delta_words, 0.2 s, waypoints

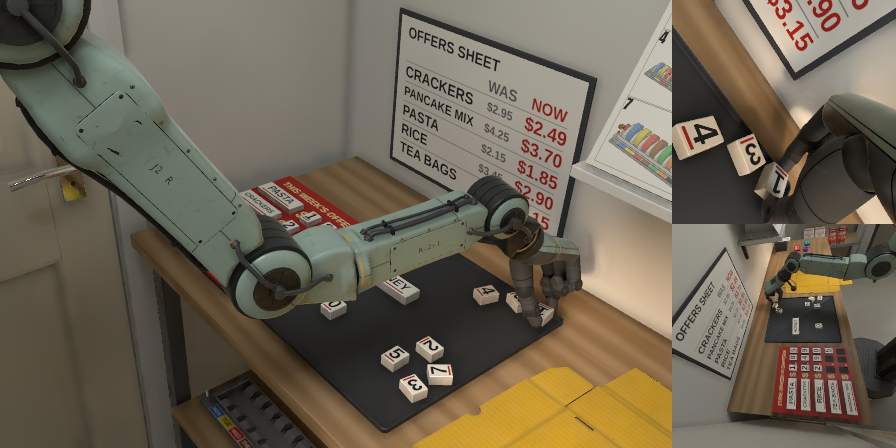R 348 749 946, 22 96 -17, 67 -2 74, 17, tips 20 30 149, 20 81 151, 8 52 89, -13 48 80. Camera 775, 1 53 85, 100 -2 0

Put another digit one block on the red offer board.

R left 2 close 4t500501500i500495499m500500500r500500499
